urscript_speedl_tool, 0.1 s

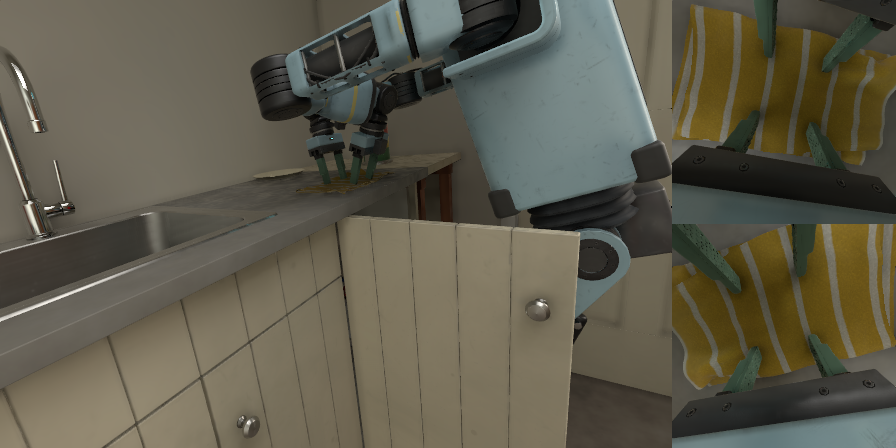R -19 138 1015, 15 98 -12, -61 0 -79, 66. L 55 137 957, -28 94 21, 61 0 79, 66. Base. Camera 1064, -3 26 96, 99 12 0

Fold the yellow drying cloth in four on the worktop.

speedl(in_tool([0.000, 0.000, 0.000, 0.00, 0.00, 0.00]), a=5) # right
rq_move(101) # right
speedl(in_tool([0.000, 0.000, 0.000, 0.00, 0.00, 0.00]), a=5) # left
rq_move(102) # left
set_base([0.000, 0.000, 0.00])
